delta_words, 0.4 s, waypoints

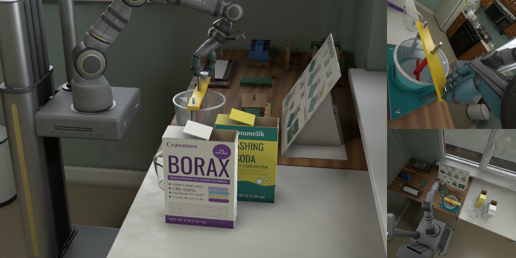R 25 645 1799, 0 100 -1, -91 -1 -42, 22, tips 11 21 104, 17 56 105, 3 55 105. Base. Camera 821, -1 42 91, 100 1 0

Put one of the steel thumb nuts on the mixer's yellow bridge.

R right 1 near 1 ccw 51 open 6t500497500i501503500m500504500 B500500500
